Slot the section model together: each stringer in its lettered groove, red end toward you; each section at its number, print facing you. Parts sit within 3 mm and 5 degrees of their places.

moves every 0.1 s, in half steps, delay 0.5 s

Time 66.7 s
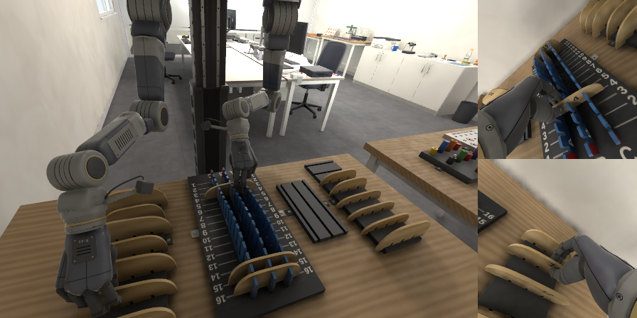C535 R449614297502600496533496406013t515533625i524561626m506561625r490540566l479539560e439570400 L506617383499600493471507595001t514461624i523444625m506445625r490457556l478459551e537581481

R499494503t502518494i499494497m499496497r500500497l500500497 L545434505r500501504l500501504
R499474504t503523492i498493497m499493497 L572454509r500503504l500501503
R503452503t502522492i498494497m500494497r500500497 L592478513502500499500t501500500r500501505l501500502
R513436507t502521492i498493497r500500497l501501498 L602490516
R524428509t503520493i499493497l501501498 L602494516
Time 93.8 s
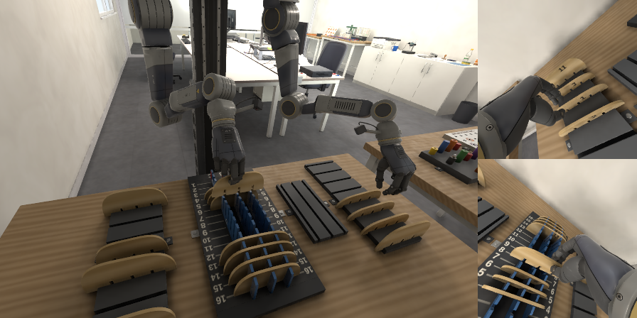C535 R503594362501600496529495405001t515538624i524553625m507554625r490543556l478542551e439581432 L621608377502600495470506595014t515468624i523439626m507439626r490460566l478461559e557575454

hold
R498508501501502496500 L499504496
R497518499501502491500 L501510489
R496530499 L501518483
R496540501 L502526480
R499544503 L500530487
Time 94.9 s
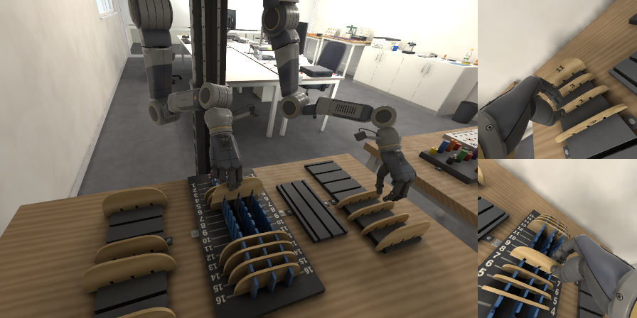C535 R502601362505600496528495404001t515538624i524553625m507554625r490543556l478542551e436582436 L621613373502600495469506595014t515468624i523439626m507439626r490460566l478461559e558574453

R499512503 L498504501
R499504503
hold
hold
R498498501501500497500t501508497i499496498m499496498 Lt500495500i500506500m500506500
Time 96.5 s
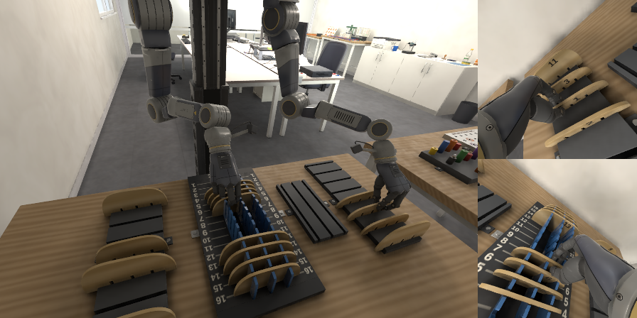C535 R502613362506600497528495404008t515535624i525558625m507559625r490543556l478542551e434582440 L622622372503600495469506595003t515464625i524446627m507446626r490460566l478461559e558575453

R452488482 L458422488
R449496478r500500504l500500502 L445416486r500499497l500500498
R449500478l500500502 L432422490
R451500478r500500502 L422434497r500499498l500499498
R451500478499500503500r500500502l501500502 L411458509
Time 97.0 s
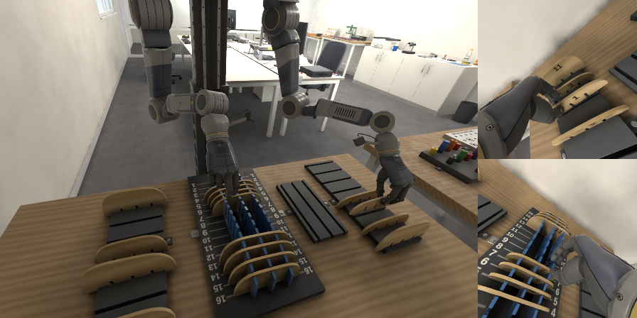C535 R499603360506600496528494404014t515532624i524561625m507561625r490541559l478540554e435582438 L621614372503600494469506595001t515462624i524445626m506446625r490460561l479460555e558575453

R451500478 L402480522r499499498
R451502478 L398494530
R451502478l500500501 L399498532
R451500478 L399500532
R452500475501500502500 L401500531
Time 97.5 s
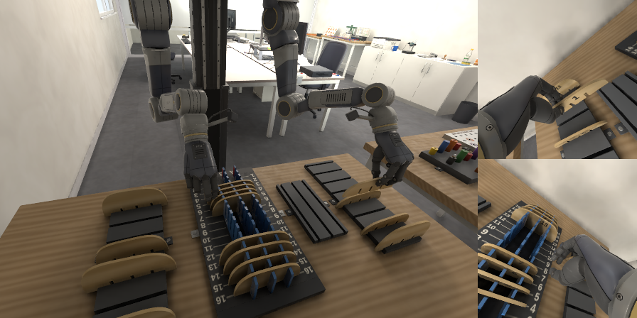C535 R486601354505600496528495404014t515532624i524561625m507561625r490541565l478539558e435582441 L605593370503600494469506595001t515462624i524446626m506446625r490459558l479460553e554576452

R452502475 L399500532
R452502475 L399502532
R453500477 L401502531
R453502477498500501500 L401500531t501484494i498510496m500508497r500499499l500499499
R454502475 L401500533
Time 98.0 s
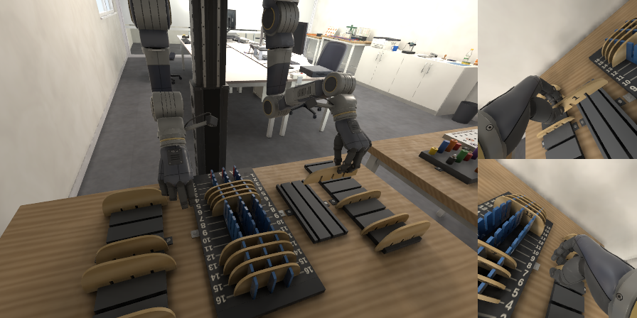C535 R473602348504600496528495404014t515532624i524561625m507561625r490541566l479539560e435582441 L578591377503600494469506595001t515462624i524446626m506446625r490458556l478459552e541581465

R454500473 L400500534
R454502475501500502500 L399500532
R456502474 L401502531
R456502474 L401502531
R458502473 L401502533
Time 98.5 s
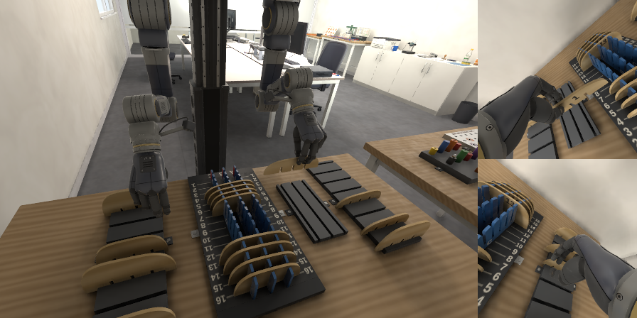C535 R460603340503600496529495404014t515532624i524561625m507561625r490541566l479539560e437582438 L550591385503600494469506595001t515462624i524446626m506446625r490458556l478458552e534581480

R459500477 L403510533
R465500482 L409522531501500502500
R472500486 L428544525
R480500490 L451560518
R487498493498500501500 L476554510
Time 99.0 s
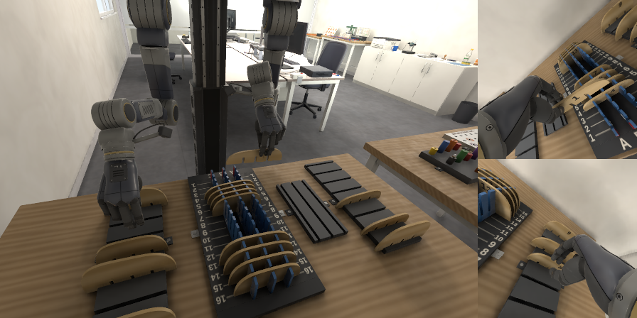C535 R447604333502600496529496404014t515532624i524561625m507561625r490541566l479539560e438581431 L522591394503600494469506595001t515462624i524446625m506446626r490457555l478458551e536581486

R493500498 L493536504
L501516502
R500498500 L501504502
L501500502
hold
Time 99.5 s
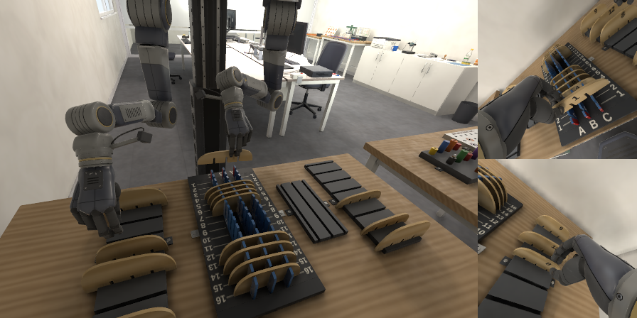C535 R438604327502600496529495404014t515532624i524561625m507561625r490541566l479539560e437580425 L501600401503600494469506595001t515462624i524446625m506446626r490457555l478458551e539581485

hold
hold
R501498504 L503498503
R504498505
R503498503 L503500503
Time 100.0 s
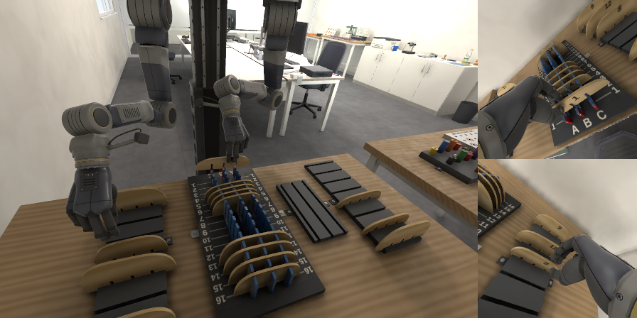C535 R437604326502600495529495404014t515532624i524561625m507561625r490541566l479539560e437580424 L500605401502600494469506595001t515462624i524446625m506446626r490457555l478458551e539580487

hold
hold
L501498502
R502500499 L501500502499500498500
R505502494 L498502501500500494500
R509506489 L498506501501498491500
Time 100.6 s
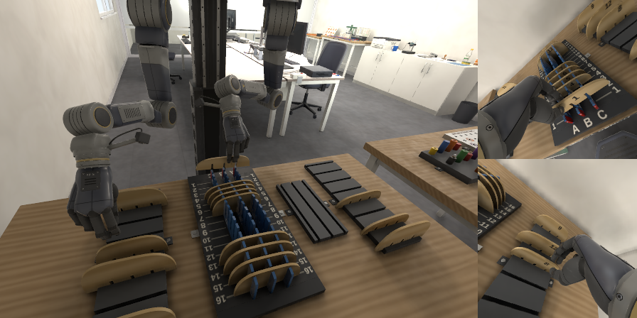C535 R438604326502600495529495404014t515532624i524561625m507561625r490541566l479539560e437580425 L500606401502600495469506595001t515462624i524446625m506446626r490457555l478458551e539580488

R511514482 L498510501503498489500
R508524485 L498520501501498491500
R505530494 L499532503
R503530501 L499538504
R501528504 L501538504
R501522502 L503534501
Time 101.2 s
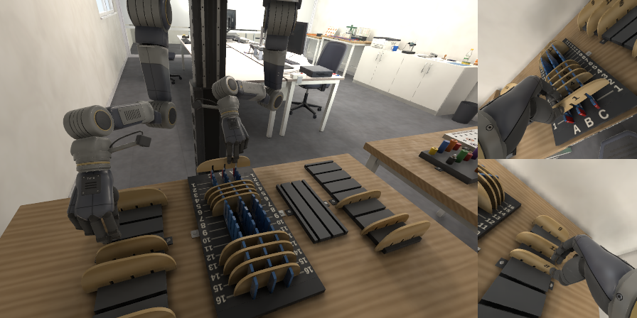C535 R439606324502600496529495404014t515532624i524561625m507561625r490541566l479539560e437580423 L500607401507600495469507595001t515462624i524446625m506446626r490457555l478458551e539581486

R501514502 L501526502
R501508502 L501516502
L501508502
hold
hold
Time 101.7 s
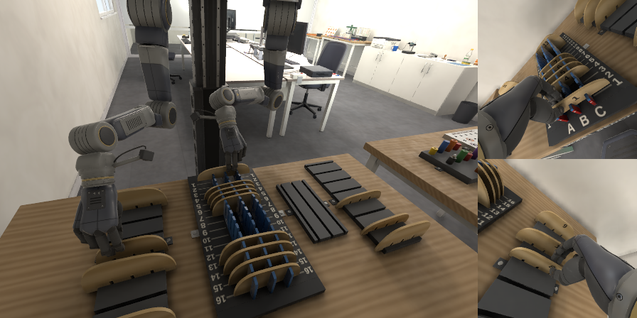C535 R440614323502600496529495404014t515532624i524561625m507561625r490541566l479539560e438580424 L500616401510599496468507595001t515462624i524446625m506446626r490457555l478458551e539581486

hold
R501498502501500502500t500503500i500495500m499495500 L499498503501500497500t501492498i499506498m500504498
Lt499500500i500501500m500501500
Rt500503501i500495500m500495500 Lt500501500i500498500m500498500
Rt500503501i500495500m500495500 L501496502t500502500i500497500m500497500
Rt500504500i500495500m500495500 L501480502t500503500i500496500m500496500
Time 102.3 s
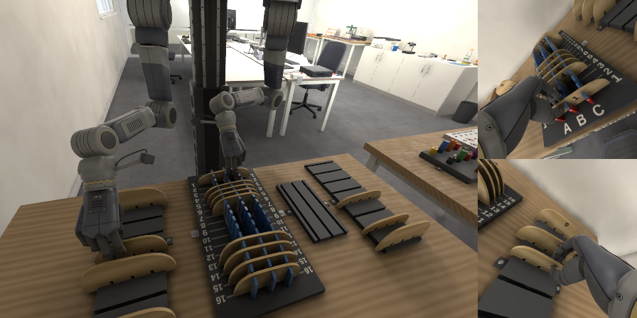C535 R440615322502600495529495404014t515532624i524561625m507561625r490541566l479539560e438580424 L500619401510599496468507595001t515462624i524446625m506446626r490457555l478458551e539580487

Ri500495500m500497500 L503458501499500503500t500505500i500494500m500494500r500501502l500501501
Rt500506498i499499499m500498498 L512432498t500503500i500496500r500502506l501502505
R501494502t501512496i499497498m500496497r500500497l500500498 L527416493m500497499r500501505l500502503
R501478502t502518493i498494496m499493495l501500497 L554434485r500501503l501502505
R501458502i498492497m499492496r500500497 L581462479501502502500r500501505l500500503
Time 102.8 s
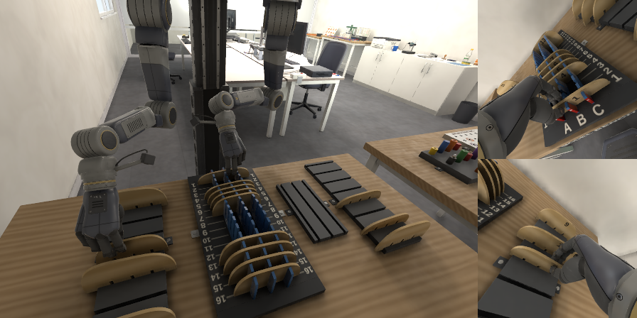C535 R440615322501600496529496404006t515535625i524556625m506556626r490541566l479539560e438580424 L500619401511599496468507595005t515464624i524444626m507444626r490457555l478458551e539581486

R508444504t502517494m499491496r500500497l501501497 L597480476
R517436507r500500497 L602486476498500501500r500500504l500500502
R531426513t501516494i498491496r500500497l500500498 L602490478499500503500
R541418516r500500497l500500498 L602492478499500503500
R550418520 L603494480r500500501l501500501
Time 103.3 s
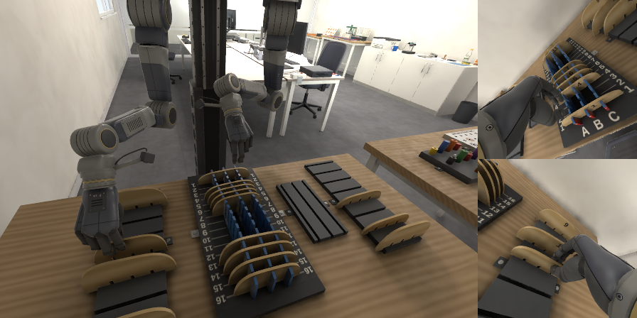C535 R440613322501600496529496404002t515538624i524554625m507554625r490541564l479539558e438580424 L506602399510599496468507595014t515468624i524439626m507438625r490459561l478460555e538581485

R556424524i499492497r500501497l500501498 L603496482498500501500
R567438531 L604498484497500503500
R575458539 L603500488l500501501
R581478546r499501498l500501498 L604502492498500501500
R583492549 L603506495
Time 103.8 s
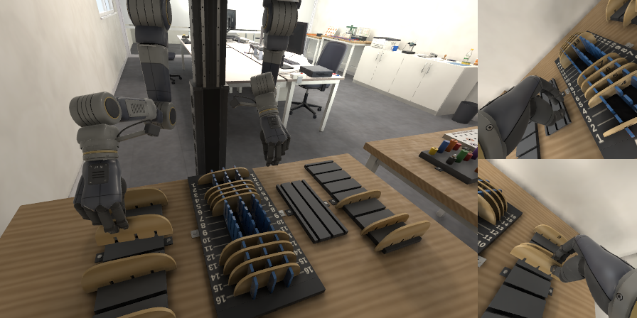C535 R446595325501600495529495404001t515538624i523554625m506554625r490540560l479540554e438579420 L534599392507600496469506595014t515468624i524439626m507438625r490460565l478460558e534580490

R583500551 L604508497499500503500
R585500551 L602510499
R585500551 L601512502
R583502551 L602516504500500500500
R583506549 L601518508
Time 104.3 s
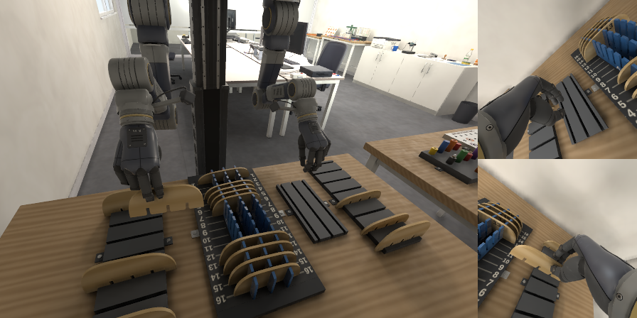C535 R465581334501600496529495404001t515538624i524554625m506554625r490541557l479541552e441579419 L562599387505600495469507595014t515468624i524439626m507438625r490460566l479461560e532581483

R580512548 L600520510498500501500
R567528540 L590520513
R549540531 L578518513
R525538519 L556514512500500500500
R507528508 L537508509
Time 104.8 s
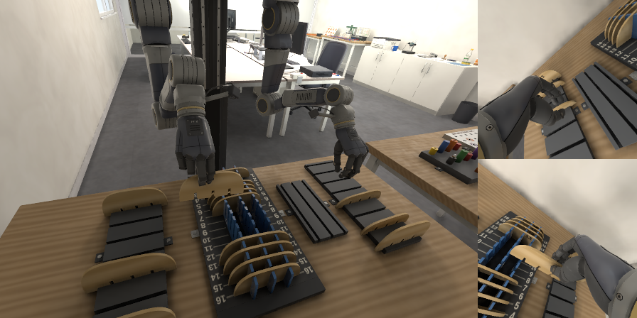C535 R489581347501600496529496404001t515538624i524554625m506554625r490542556l478542551e444580423 L591602386503600495469506595014t515468624i524439626m507438625r490460566l478461560e538581470

R499514503 L514502504
R496504501 L503498501
L498498501
hold
hold
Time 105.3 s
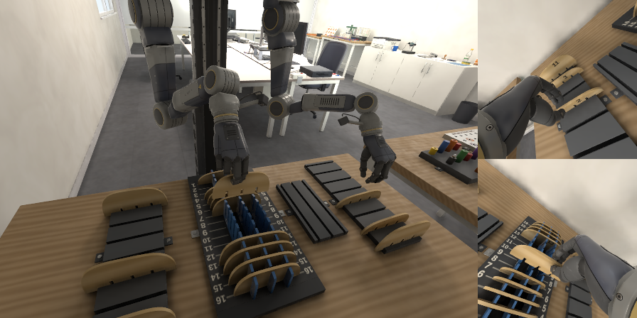C535 R505589356501600496529496404001t515538624i524554625m506554625r490542556l478542551e444580426 L614608389502600494469506595014t515468624i524439626m507438625r490460566l478461560e547579460

hold
L496498501
R496500499 L494498500
hold
hold
hold
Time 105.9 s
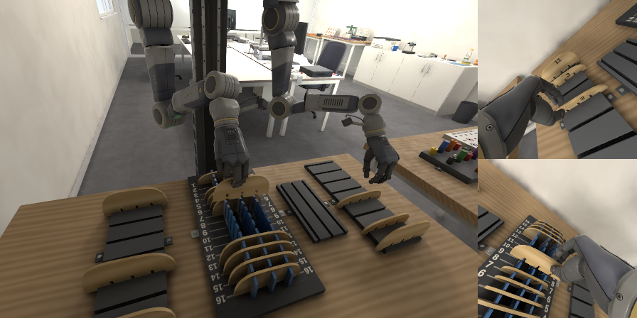C535 R505591357501600496529496404001t515538624i524554625m506554625r490542556l478542551e444580427 L617608390502600494469506595014t515468624i524439626m507438625r490460566l478461560e548579459

R498502501499496496500 L499500498
R498508501498494494500 L500504494
R496520501498494494500 L500512487
R496530501499494496500 L501520483
R496538501 L502524485
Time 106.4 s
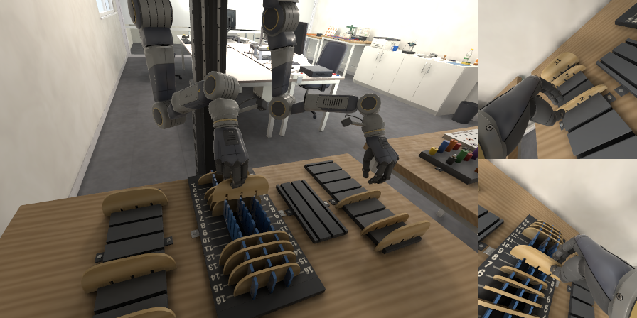C535 R505592356501600496529496404001t515538624i524554625m506554625r490542556l478542551e444580427 L616608390503600494469506595014t515468624i524439626m507438625r490460566l478461560e548579460

R498540501499500498500 L499524490
R499542503 L499526496
R497542503 L498526501
R499538503 L499524503
R498536501 L499522503
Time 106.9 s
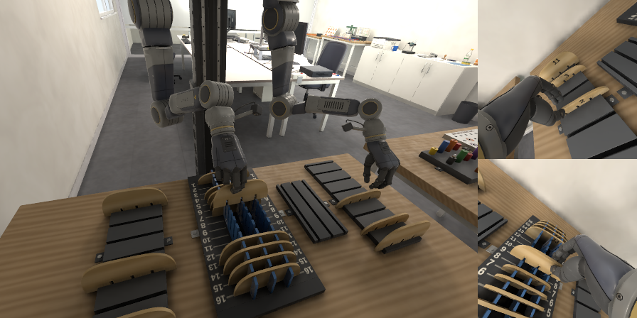C535 R505597356505600495533494406001t515538624i524554625m506554625r490542556l478542551e441581431 L617612386502600494469506595014t515468624i524439626m507438625r490460566l478461560e549579459

R498530501 L497516503
R498522501 L498508501
R499510503 L498502501
R499502503
hold
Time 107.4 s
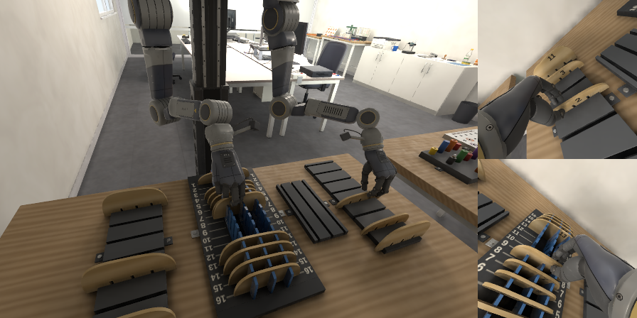C535 R505608356506600495533493406001t515538624i524554625m506554625r490542556l478542551e438581435 L617619385502600494469506595014t515468624i524439626m507438625r490460566l478461560e549579459

hold
Rt501508498i499496499m500496498 Lt500495500i500506500m500505500
R496500501501500497500t499500500i500499500m500499500
Rt500498500i500501500m500502500 Lt500495500i499506500m500505500
R498500501t500498500i500503500m500503500 Lt500496500i499507499m500505500
R498494501501500502500t500497500i500504500m500504500 Lt500501500i500502499m500505500
R499484503499500503500t500495500i500506500m500506500r500499502l500499501 Lt500501500i500501499m500505500
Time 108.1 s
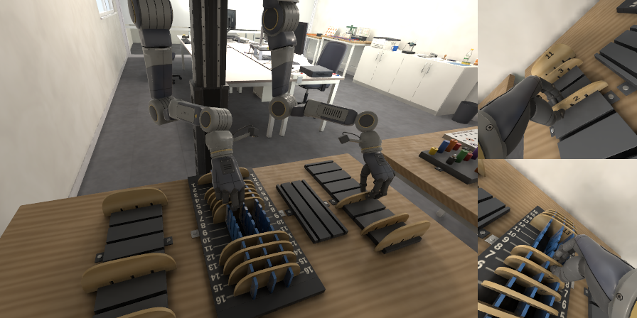C535 R505613356506600495533493406001t515538624i524554625m506554625r490542556l478542551e437582436 L617621385503600494469507595014t515468624i524439626m507438625r490460566l478461560e548579459

R498466501t500494500r500499506l501497503 Lt501494498i499503499m500501499
R496452499t500496500m500503500r500499505l501498505 L499494503t501486496i499506499m499502498r500500498l501499498
R486448488t500499500 L499476503t502480493i498509497m499505496r500500497
R474454477t500501500r500500502l500500502 L496454501t502481493i498510496m499507496l501499497
R463472468r500500502l500500502 L486440496i497511495r500500497l501500497
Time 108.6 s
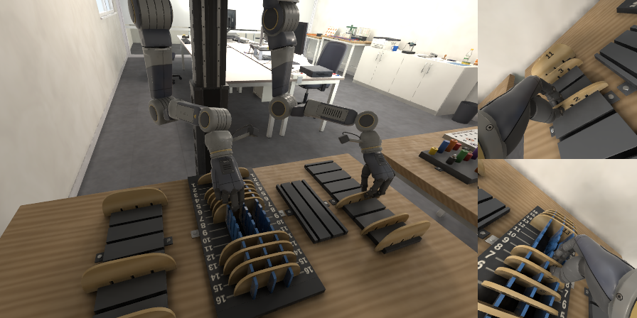C535 R504612356506600496533494406006t515536624i524557626m506557625r490542556l478542551e437582436 L617621385503600494469507595004t515464625i524446626m507445626r490460566l478461560e548579459

R454488460501500502500 L474432491r500500497
R449498457t500501500r500500502 L458422488r500500497l500500498
R451500457r500500502l500500502 L445418484r500500497l500500498
R451500459500502500500r500500502 L431426486501500502500
R451500459r500500502 L418440492r500499497l500499498
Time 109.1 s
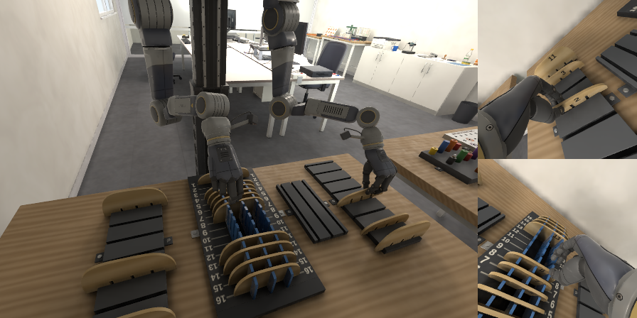C535 R502601353506600495533493406016t515531624i524561626m506562625r490541562l479539556e439581433 L617616385503600494469507595001t515462624i524446626m506446625r490460564l479460558e549579459

R453500456l501500501 L408462502
R454500454498502501500 L401480510
R455502456499502503500 L398494515r500499498l500499498
R456502453 L396500516
R460504452 L396500516
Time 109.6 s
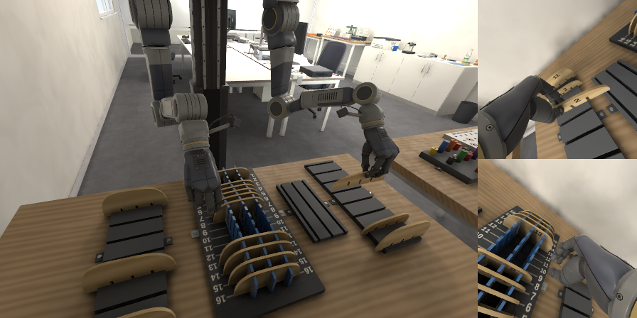C535 R489600342505600495533494406014t515532624i524562626m506562625r490541565l478539558e440581430 L605596382503600494469507595001t515462624i524447625m506446625r490460560l479460554e547579458

R462504451 L396500516r499499499
R461502449 L398500515
R463502449 L398500515
R465504448 L396500516
R467506448499502503500 L396500516
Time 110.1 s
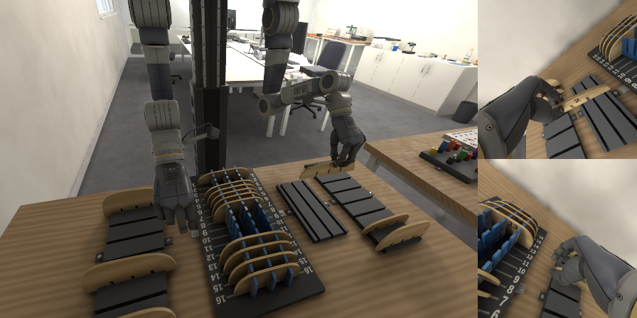C535 R476601329503600495532494405014t515532624i524562626m506562625r490541566l479539559e441580423 L577591384502600494469507595001t515462624i524447625m506446625r490459557l478459551e537581470

R467506448 L399502517
R469504447 L399502517
R469504447 L396500516
R469506449 L396502516
R470506451 L399508517
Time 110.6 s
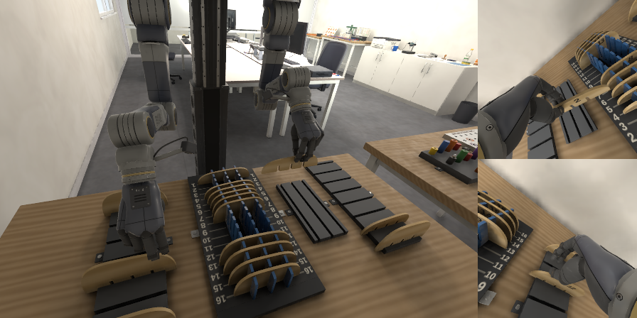C535 R466602314503600495532494405014t515532624i524562626m506562625r490541566l479539559e442577413 L549591388502600494469507595001t515462624i524447625m506446625r490458556l478458551e533581483

R473504454 L404518516
R476502464 L425540513
R483500472 L447556511
R488500483 L471550509
R495498491 L491534505
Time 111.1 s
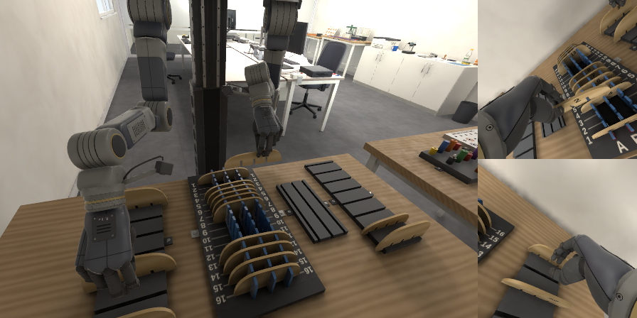C535 R457604299502600495531495405014t515532624i524562626m506562625r490541566l479539559e441571401 L520592392502600494469507595001t515462624i524447625m506446625r490458556l478458551e537581484

R499498496 L499516503
hold
hold
hold
hold
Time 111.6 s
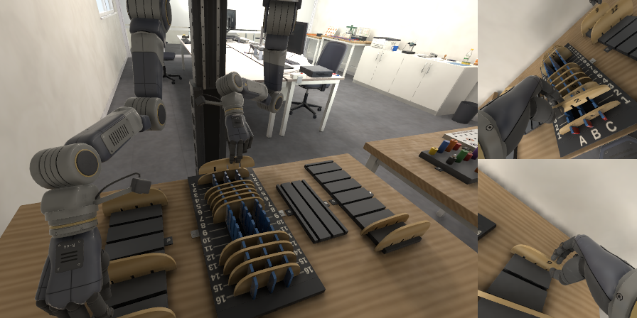C535 R451606289502600495531495405014t515532624i524562626m506562625r490541566l479539559e439565392 L502602395503600494469506595001t515462624i524447625m506446625r490458556l478458551e538581481

hold
R502496506 L503500503
hold
R503498503 L503500503
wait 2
R503498497 L501502502501496502500
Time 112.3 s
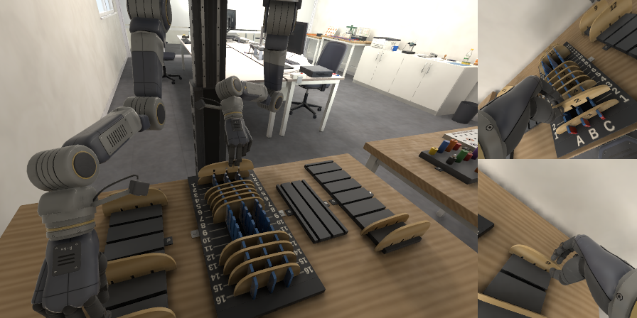C535 R451605288502600495531494405014t515532624i524562626m506562625r490541566l479539559e439565392 L502605395502600494469506595001t515462624i524447625m506446625r490458556l478458551e539581482

R504500492 L501506502500492506500
R508506487 L503514501500490506500
R512514484 L503524501502490506500t502483494i497511495m500507497r500499500
R509518489 L501536502
R503524497 L501542502
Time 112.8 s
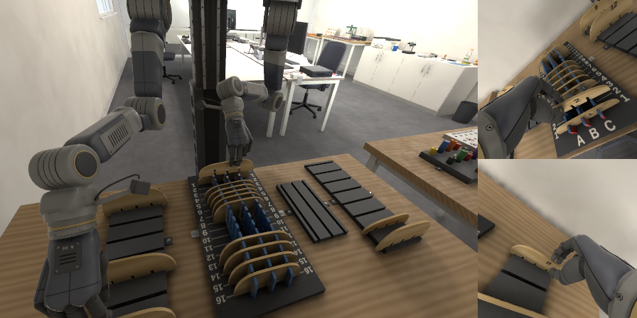C535 R451605288502600495531494405014t515532624i524562626m506562625r490541566l479539559e439565392 L502605395502600494469506595001t515462624i524447625m506446625r490458556l478458551e539581483

R503524501 L503538501508500504500
R501520502 L502528499517500507500
R501514502 L499520498517500507500
R501508502 L500512500512500505500
L501506502507500502500
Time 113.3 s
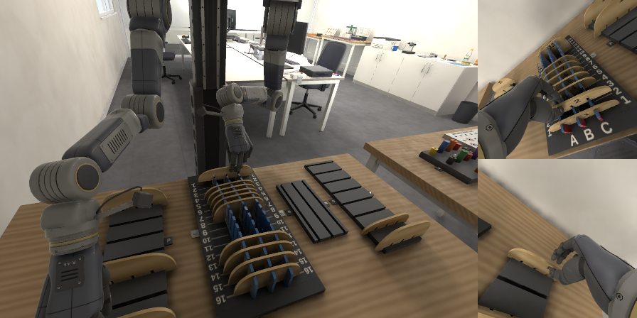C535 R453609284502600495531495405014t515532624i524562626m506562625r490541566l479539559e440562388 L502612395498600495462503593001t514462624i523447625m507445625r490457556l478458551e538581484

hold
hold
hold
Rt500504500i500495500m500496500 Lt503487496i499508497m499505498
Rt500505500i500494500m500495500 L501500502501500497500t501496499i500503499m500502499
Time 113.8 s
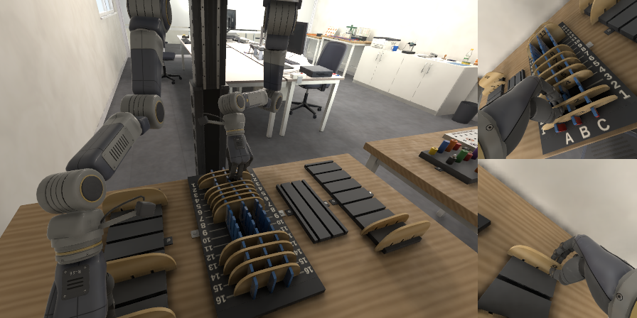C535 R453614284502600495531494405014t515532624i524562626m506562625r490541566l479539559e440562388 L502618395493600507462491592001t514462624i523447625m507446625r490457556l478458551e538581481

R499498503i499494500m500495500 Lt500501500i500499500m500499500
Rt500504500i499494500m500494500 L501496502t500502500i500498500m500498500
R501498502t500504500i500494500m500495500 L501480504499500503500t500503500i500497500m500497500
Rt500501500i500498500m500499500 L503460503t500504500i500496500m500496500
R501498504t500507497i499496498m499498498r500500499 L515436500i499494500m500495500r500501502l500501504
R501494504t501514494i498494496m499495496r500500497l500500498 L531422499t500502500i500495500r500502506l500501503
